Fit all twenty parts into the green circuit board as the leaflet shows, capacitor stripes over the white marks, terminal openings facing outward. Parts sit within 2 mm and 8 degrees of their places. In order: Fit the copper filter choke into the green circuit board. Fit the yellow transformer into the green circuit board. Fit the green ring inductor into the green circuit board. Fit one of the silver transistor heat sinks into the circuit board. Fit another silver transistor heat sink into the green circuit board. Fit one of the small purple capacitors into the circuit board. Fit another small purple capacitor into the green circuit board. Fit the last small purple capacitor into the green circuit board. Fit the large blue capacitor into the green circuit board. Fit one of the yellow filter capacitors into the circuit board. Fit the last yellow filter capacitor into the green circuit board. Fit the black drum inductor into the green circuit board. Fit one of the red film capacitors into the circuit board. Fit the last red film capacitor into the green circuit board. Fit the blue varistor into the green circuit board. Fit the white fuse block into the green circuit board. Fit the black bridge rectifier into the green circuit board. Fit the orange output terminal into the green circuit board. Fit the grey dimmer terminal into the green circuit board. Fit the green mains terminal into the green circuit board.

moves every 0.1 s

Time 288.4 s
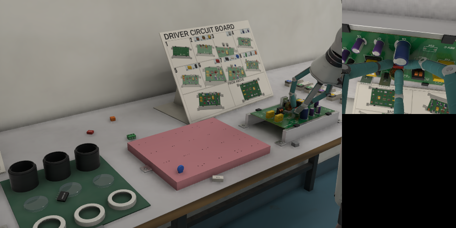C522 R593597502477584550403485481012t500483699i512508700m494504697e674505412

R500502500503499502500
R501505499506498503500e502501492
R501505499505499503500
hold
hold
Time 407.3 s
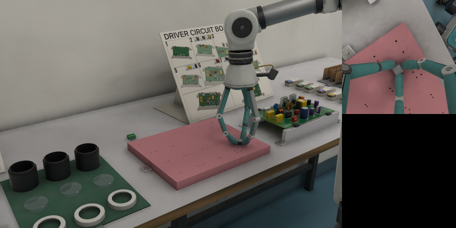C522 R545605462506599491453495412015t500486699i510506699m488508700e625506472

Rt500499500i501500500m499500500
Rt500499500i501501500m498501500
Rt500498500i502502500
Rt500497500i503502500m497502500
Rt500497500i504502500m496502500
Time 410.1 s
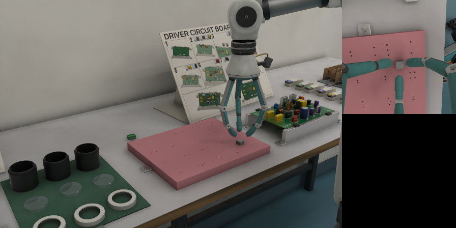C522 R545599464503600495505495400027t500480699i517510700m483510700e629505470

R498503501503460504500
R497502500503464503500
R497501499503471502500
R498500499502480501500
hold
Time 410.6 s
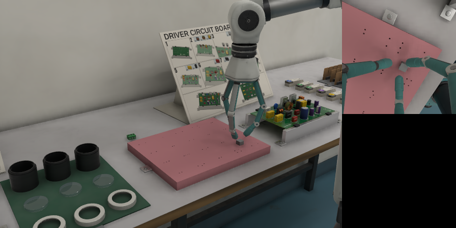C522 R543600465500600500552499414027t500480699i517510700m483510700e629505470

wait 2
R500499498
hold
R500500498
R500505499
R500510499
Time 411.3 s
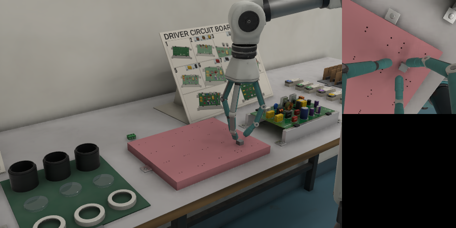C522 R543601465500600500555500416027t500480699i517510700m483510700e629505470

R500512499
R500511498t500503500i497498500m503498500
R500507498t500505500i495497500m505497500
Ri495497500
Rt500505500i496497500m504497500
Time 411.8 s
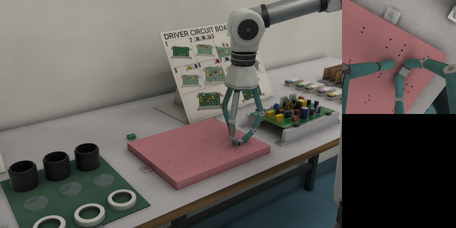C522 R543605465500600500554500416018t500485699i514508700m487508700e627505471

Rt500502500i497498499m503498499
hold
hold
hold
R500494499
R500489500e506501495
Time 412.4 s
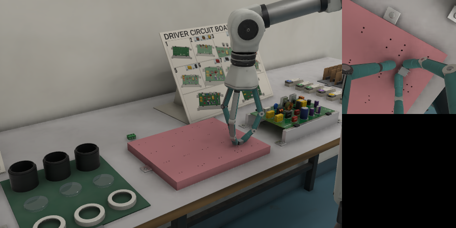C522 R543605465500600500554500416015t500487699i513507699m487506699e627505471

R498487507500504500500e505501496
R496490516500509500500e502502499
R492495530500516500500
R489498540500520500500
R488498546501523500500
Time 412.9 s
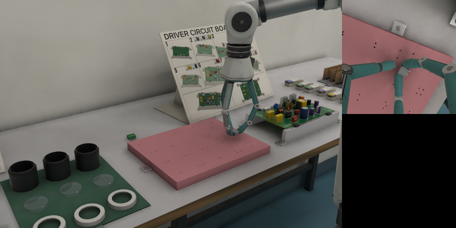C522 R541602474500600499541499409015t500487699i513506699m487506699e626506471

R488498548501524500500
R488498548501525500500
R488498548500525500500
R488498548501525500500
R488498546501524501500
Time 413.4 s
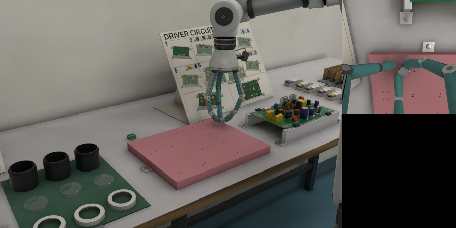C522 R535602495500600499505499400015t500487699i513506699m487506699e619507475

R489498539501521501500
R492499531501517500500
R495499518501510500500
hold
R500498501
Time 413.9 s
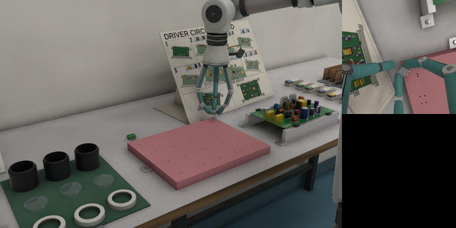C522 R532602508500600500482500402015t500487699i513506699m487506699e613507477

hold
hold
hold
R500504498
R500509498501500500500
R500512498
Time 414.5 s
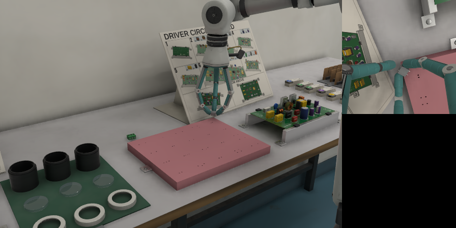C522 R532603508500600500482500402015t500487699i513506699m487506699e613508477

R500509498
R501505498
R501501498
R501495499501501499500
R502489498502503498500
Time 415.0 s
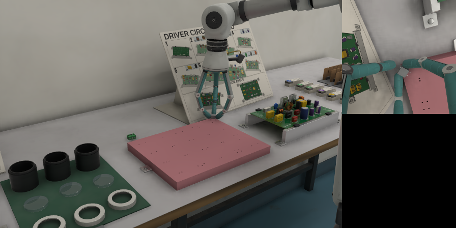C522 R532606508500600501482501402015t500487699i513506699m487506699e612508477

R506488494504510495500e499495501
R511491488508518491500
R516494481514529487500
R520496475519537484500
R522496473524540483500
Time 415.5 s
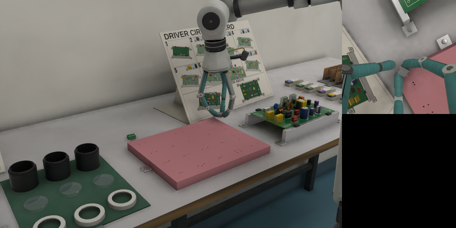C522 R538603504516598513455519413015t500487699i513506699m487506699e610507478

R522496474526539485500
R518497479523532488500
R513498485517523492500
R506503490510513496500
R501508494e489502502
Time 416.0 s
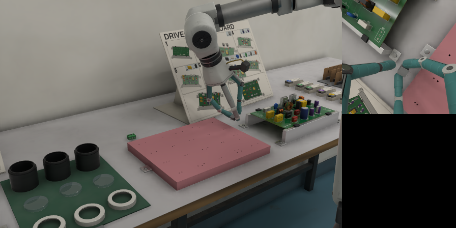C522 R547601497540587529430550449015t500487699i513506699m487506699e601509480

R498512495e490500502
R497512496e493502501
R498507497497500504500e506500499
R499501498493500509500
R501496499490500515500
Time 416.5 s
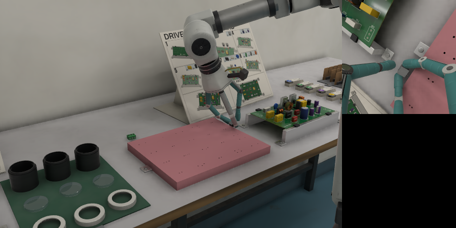C522 R545606495538589526427546449015t500487699i513506699m487506699e601509480

R502494500487500519500
R503494500486500521500
R503494500486500521500
R502495500486500521500
R502496501486500521500
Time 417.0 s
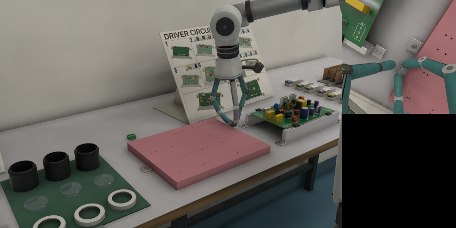C522 R544605494510599507418512443015t500487699i513506699m487506699e621507474

R503498501486500522500
R503499501486500522500
R504500501486500522500
R503500502486500521500
R503500502488500519500
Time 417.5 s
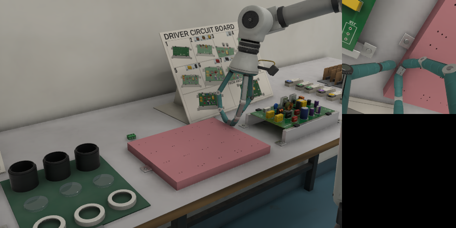C522 R543605494479597485421474445015t500487699i513506699m487506699e634505466

R503501501490500516500
R502500500494500510500
R501498500
R502492501
R505485502
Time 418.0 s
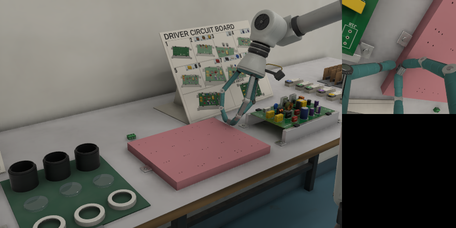C522 R543605494466591476426458448015t500487699i513506699m487506699e638505464

R505473501
R505464500
R509461500e512499491
R516464501501500499500e514502489
R528475504502500499500e519501484
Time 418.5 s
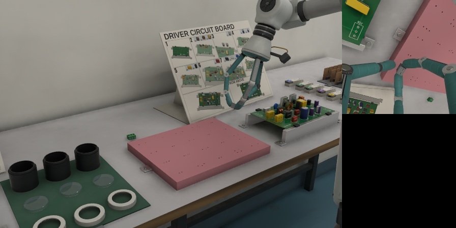C522 R547591496466591477426458448015t500487699i513506699m487506699e643504460

R539486506504501498500
R553494509505501497500
R562497511506501496500
R568498512507501496500e529497468
R570498512507501496500e527498468
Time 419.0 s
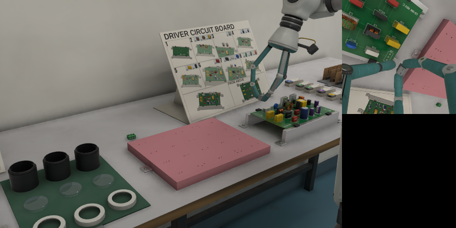C522 R569588501469594484423466446015t500487699i513506699m487506699e654502449

R571498512507501497500e524498469
R571498512507501496500e523497468
R570499511507501496500e519498471
R568499511507500496500e516499474
R565499511507500496500e514500476
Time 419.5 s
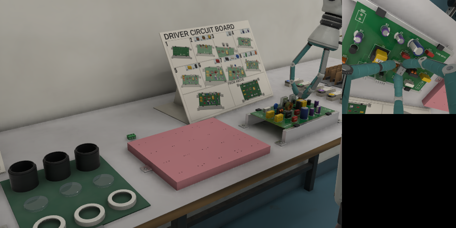C522 R600588507473596495421475444015t500487699i513506699m487506699e665501434

R559500510506501497500
R549508507505501497500
R539517506504501497500
R524522504503500498500
R512522501
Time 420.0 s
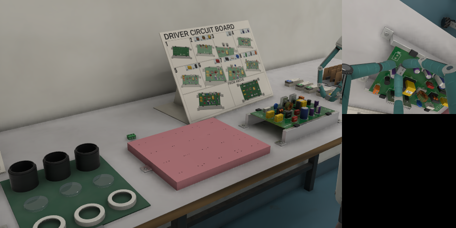C522 R621592511477597501420482443015t500487699i513506699m487506699e669502427

R503515500
hold
hold
R499499499
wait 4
R497499500
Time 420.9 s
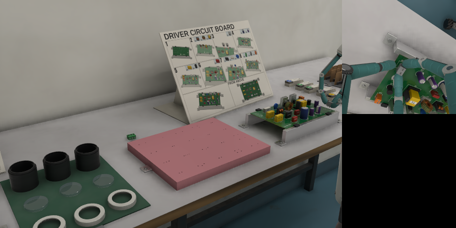C522 R623597512477597502420483443015t500487699i513506699m487506699e668503427

hold
hold
hold
hold
R499501499500500499500t500502499i495498499m505498499e498505504
R498503500501500497500i494498498m505498498e497505506
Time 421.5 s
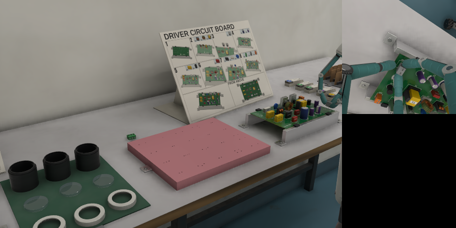C522 R622598512478597502420483443014t500488699i513506699m488506699e668503428

R498503500t500504499i493497498m507497498
hold
hold
hold
R499499499499499500500
R498499498499498500500
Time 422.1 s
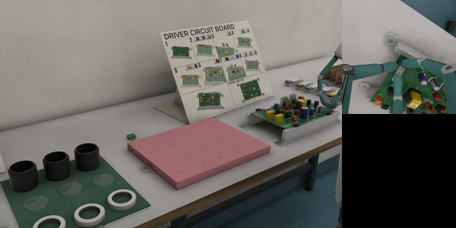C522 R622599512480598503420485442010t500491698i512504699m488504699e668504429

hold
hold
hold
hold
R499501499
R498503499500501500500
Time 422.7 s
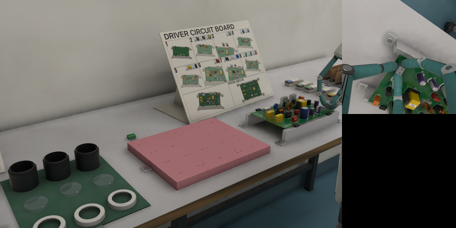C522 R622599512480598502421484441010t500491698i512504699m488504699e668504429

hold
hold
hold
hold
R499500499
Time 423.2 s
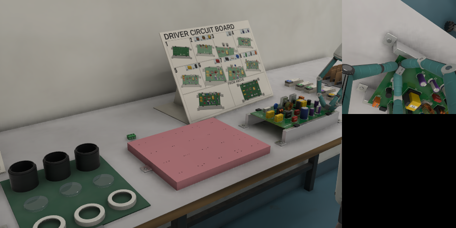C522 R621600512480598502420484442010t500491698i512504699m488504699e668504429

hold
R500500500t500498500i495500499m504500499
R501499500t500495501i499502500m501502500
R501499500t500492501i503504500m497504500
Ri503504500m497504500
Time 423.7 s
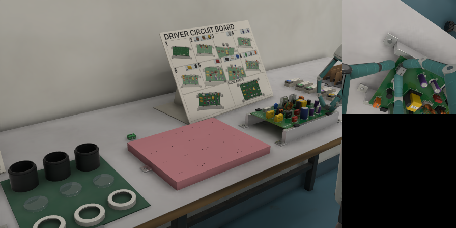C522 R622600512480598502420484442018t500484699i514507699m486507699e668504429

Ri503503500m497503500
Ri501501500m499501500
hold
hold
R499490499
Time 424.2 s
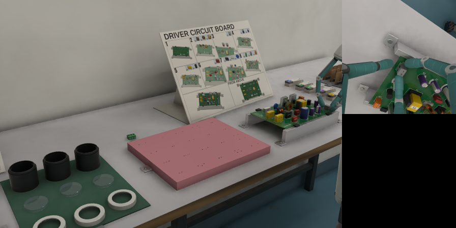C522 R622600512480598502420484442023t500483699i515509699m485509699e668504429

R499480499
R498468499
R495461498t500496500i503502500m497502500e499490501
R485465496499499499500t500493500i505503500m495503500e497492505
R472475494499498498500t500494500
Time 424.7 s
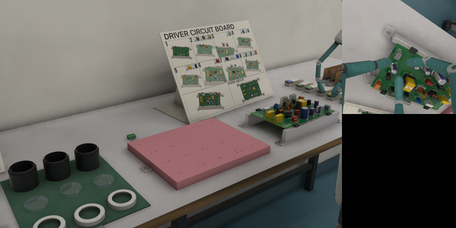C522 R620588512480598502420485442029t500479699i518510699m482510699e668500428

R455488491498496497500
R442497489498495497500
R432502486498495496500e480498534
R427504485498495496500e476502538
R425504484497494496500e471506543
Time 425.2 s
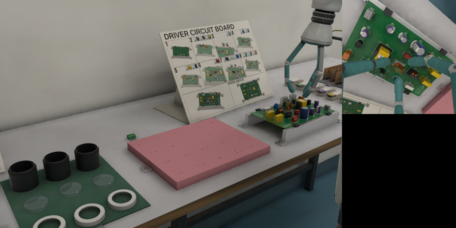C522 R593587506486599498424487436035t500476699i520512699m480512699e662497439

R425505484497494496500
R425504484497494496500
R425505484497494496500
R425504484497494496500
R425504484497494496500
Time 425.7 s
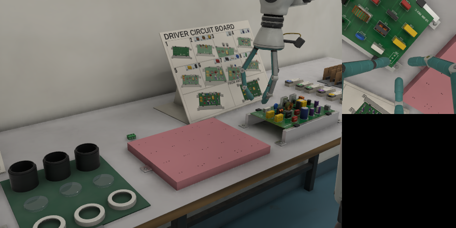C522 R561589499493599492429489430035t500476699i520512699m480512699e645499459

R426504483497494496500
R426504483497494496500
R426504484497494496500
R426504483497493497500
R426504483497494497500
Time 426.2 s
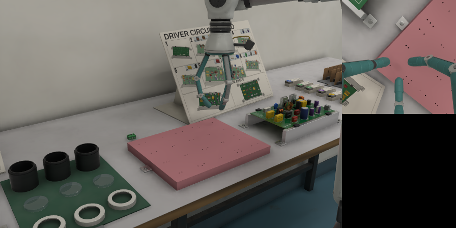C522 R529592492500599486436490424035t500476699i520512699m480512699e617506475

R427504483497494497500
R427504483497494496500e423511516
R427504483497494497500
R427503484497494497500
R428503484497494497500
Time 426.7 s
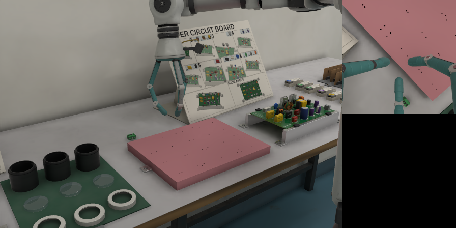C522 R498594485507598481442489419035t500476699i520512699m480512699e583512482

R432504484497494497500
R437505485497495497500
R447512487498496498500
R459519489498497499500
R475524493499498500500
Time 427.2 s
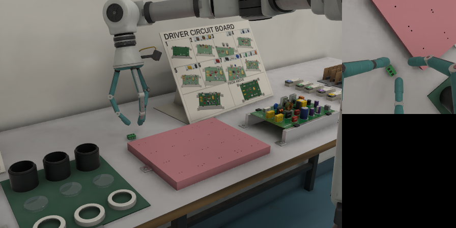C522 R474600480513596477447487416035t500476699i520512699m480512699e553516477

R488523496
R496515498
hold
R500501499
hold
